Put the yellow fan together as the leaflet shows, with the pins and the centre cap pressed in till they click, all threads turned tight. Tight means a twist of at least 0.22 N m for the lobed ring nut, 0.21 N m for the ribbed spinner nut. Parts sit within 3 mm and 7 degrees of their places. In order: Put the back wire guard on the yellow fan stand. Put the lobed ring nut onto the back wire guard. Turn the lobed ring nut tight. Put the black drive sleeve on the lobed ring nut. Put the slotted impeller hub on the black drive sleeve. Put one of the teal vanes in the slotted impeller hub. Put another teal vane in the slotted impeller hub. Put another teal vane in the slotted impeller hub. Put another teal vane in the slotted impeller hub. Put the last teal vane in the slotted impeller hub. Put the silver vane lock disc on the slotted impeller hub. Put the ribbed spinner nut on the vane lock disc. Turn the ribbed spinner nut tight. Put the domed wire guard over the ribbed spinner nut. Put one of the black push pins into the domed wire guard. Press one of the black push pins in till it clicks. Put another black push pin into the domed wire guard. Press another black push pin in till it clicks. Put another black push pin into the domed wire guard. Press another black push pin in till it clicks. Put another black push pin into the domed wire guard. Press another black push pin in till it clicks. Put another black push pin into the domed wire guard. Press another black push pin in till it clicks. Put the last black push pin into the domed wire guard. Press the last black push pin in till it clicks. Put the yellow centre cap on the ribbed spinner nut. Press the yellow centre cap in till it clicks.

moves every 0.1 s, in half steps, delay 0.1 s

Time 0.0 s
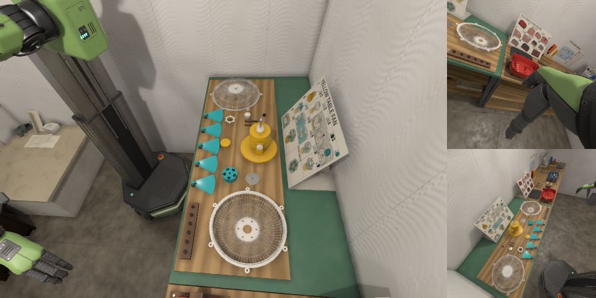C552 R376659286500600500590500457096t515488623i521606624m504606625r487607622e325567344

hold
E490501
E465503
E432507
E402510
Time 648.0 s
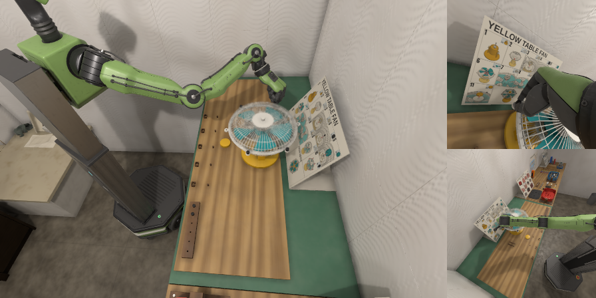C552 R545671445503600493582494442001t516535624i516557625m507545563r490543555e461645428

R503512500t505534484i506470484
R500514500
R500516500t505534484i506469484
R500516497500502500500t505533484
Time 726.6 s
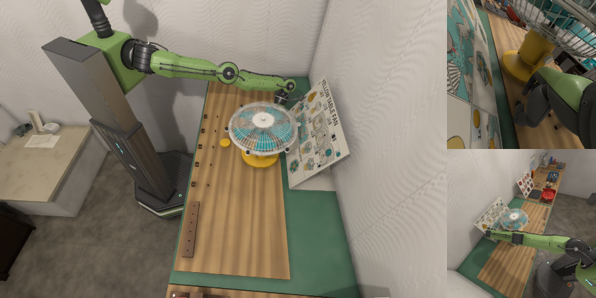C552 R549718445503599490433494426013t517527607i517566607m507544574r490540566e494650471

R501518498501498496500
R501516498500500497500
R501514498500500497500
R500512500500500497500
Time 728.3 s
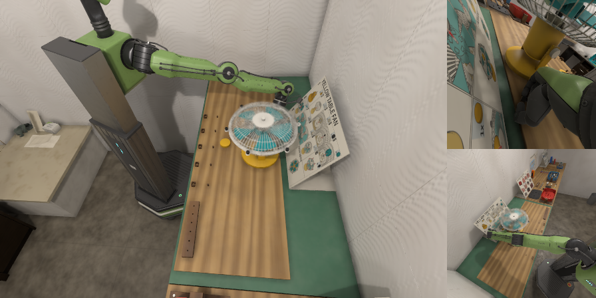C552 R550723445508599490434497425007t517531606i518561608m507544574r490540566e494651472

Rt500503501i500495500
Rt500502501i500498500
Rt500501500i500499499m500500499r500500499
Rt501502499i501497498m500500497r500500497
hold
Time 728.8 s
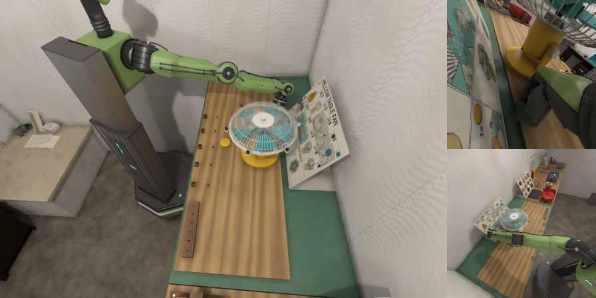C552 R549723445508599490434497425003t517533606i518557608m507544574r490540566e494651472

Rt500503499i501495498m500500497r500500497
Rm500500497r500500497
R498498499502500501500
R498492499503500503500m500500497r500500497
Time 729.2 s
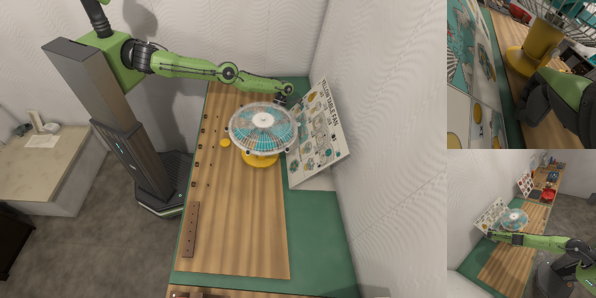C552 R549723445508599490434497425001t518534605i519557607m507544570r490540563e494651472

R499484502503502505500
R496478505503502505500m500500497r500501497
R496478507503500505500
R496482507503500505500
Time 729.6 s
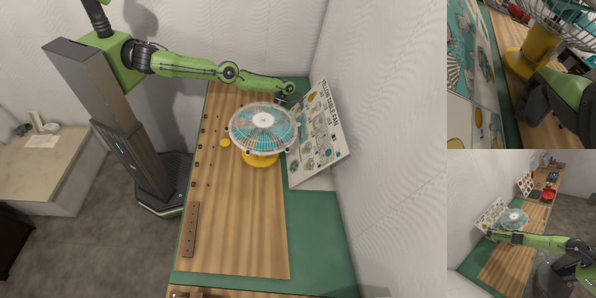C552 R549721445505600491434497425001t518534606i519557608m507544568r490540560e494650472

R499488504m500501498r500501499
hold
hold
hold
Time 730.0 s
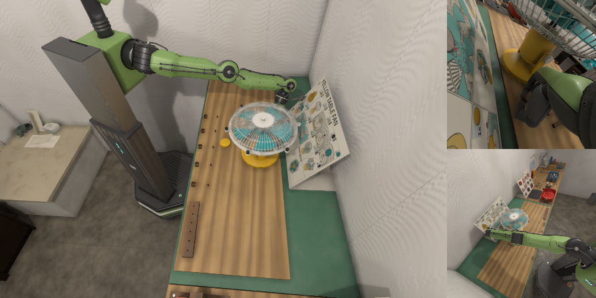C552 R549718446502600493434496425002t518534606i519557608m507545565r490542558e494649472

R494494510497502503500
R489488522498502506500
R487486533501502508500
R486486538505500510500
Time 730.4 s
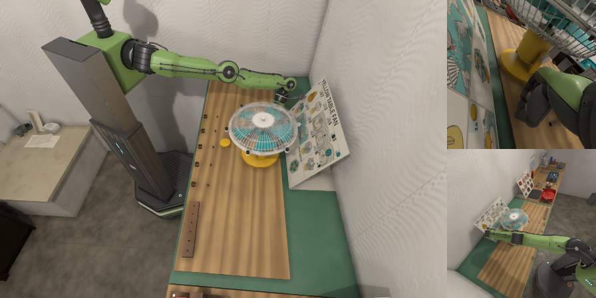C552 R548717447500600492433494426002t518534606i519557608m507545564r490542558e494649472

R486486541511500512500
R487486539515496513500
R489490533517490514500
R492494525518482516500
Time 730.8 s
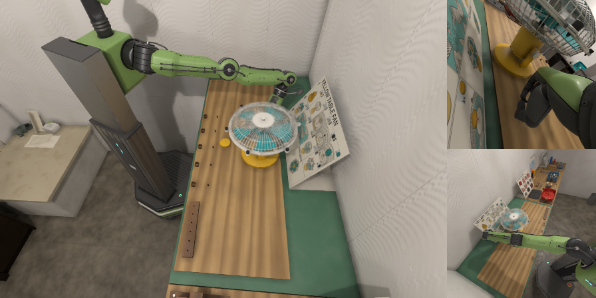C552 R544714457492600499434493425002t518534606i519557608m507545564r490542558e494647475

R493496517520478517500
R494496513521476516500
R495496512521476516500
R495494512519474514500
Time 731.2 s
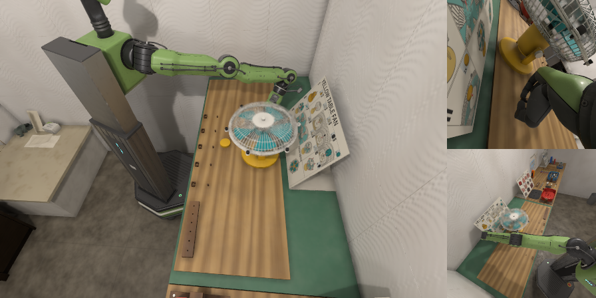C552 R542713461479597510447498415002t518534606i519557608m507545564r490542558e495645476

R495496512519474514500
R494496513519474514500
R494496513518474513500
R495496514518474513500
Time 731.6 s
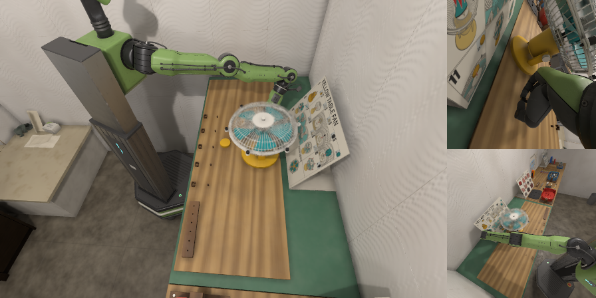C552 R541712464466592519464506407002t518534606i519557608m507545564r490542558e495644477

R495496514518474513500
R495496512519474511500
R495496512519474511500
R495496512519472511500
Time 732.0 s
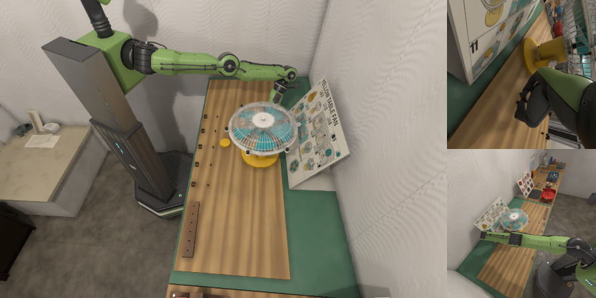C552 R539711467455586522480514403002t518534606i519557608m507545564r490542558e495644477

R498496514519472511500
R500494516519472509500
R505490518518472507500
R511486521517470505500
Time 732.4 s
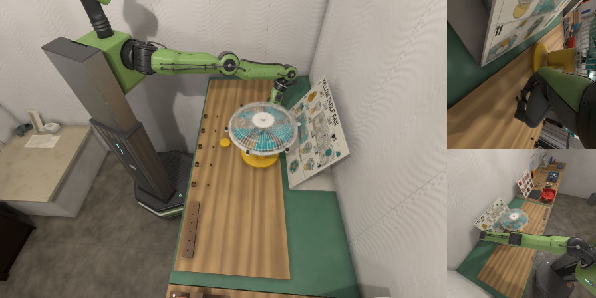C552 R538710470443578524498527404002t518534606i519557608m507545564r490542558e495643478

R514480523520472501500
R519470527521474500500
R524454524524474497500
R528440519525478495500
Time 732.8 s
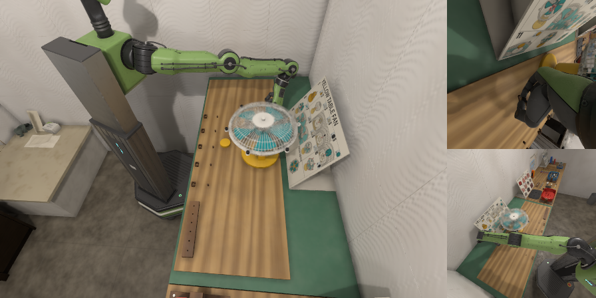C552 R541705475435573521519542411002t518534606i519557608m507545564r490542558e495641479

R532424506528486492500
R534412495530492489500i500496499
R533406484533498486500
R530408478532502485500
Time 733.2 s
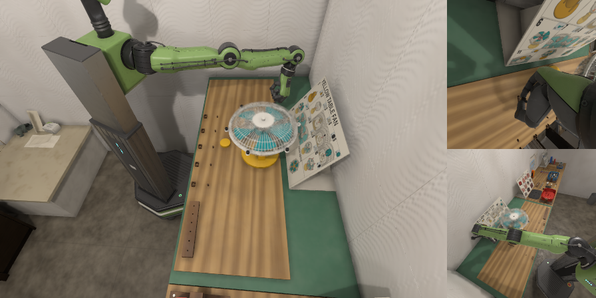C552 R548689477436572528532558425002t518534606i519557608m507545564r490542558e497632476

R524412476532506485500
R518416476532508488500
R514422475532510488500
R508426475532510491500
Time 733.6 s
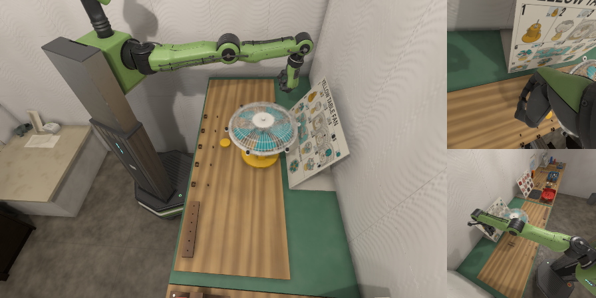C552 R553672474444570545536569437002t518534606i518557609m507545564r490542558e497620466

R501430477532510494500
R494436479532510496500
R489444482533510499500
R489454485528508501500
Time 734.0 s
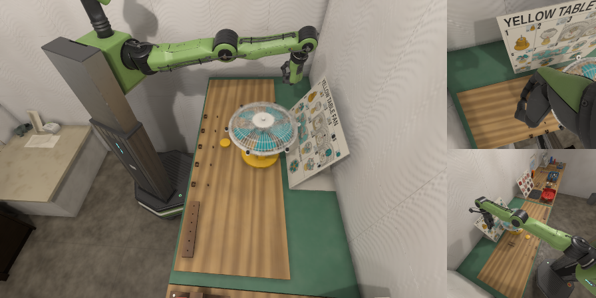C552 R555655469453558566537581455002t518534606i518557609m507545564r490542558e495612456

R491466489521506500500
R492478493514504502500
R496490499507502501500
hold
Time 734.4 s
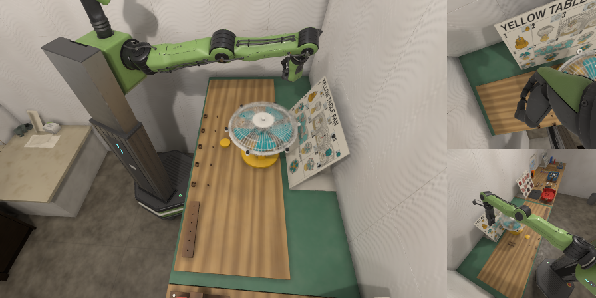C552 R553647467456546577534588467002t518534606i518557609m507545564r490542558e493609449

hold
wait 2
B500500497
B500500490
R498498499 B500500478
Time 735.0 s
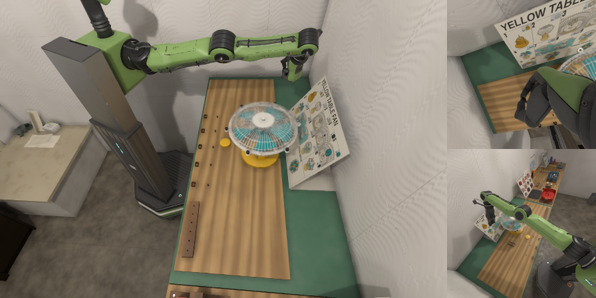C552 R553646466457545578534588468002t518534606i518557609m507545564r490542558e492608448

R498498496 B500500466
B500500454
R498500496 B500500445
B500500437
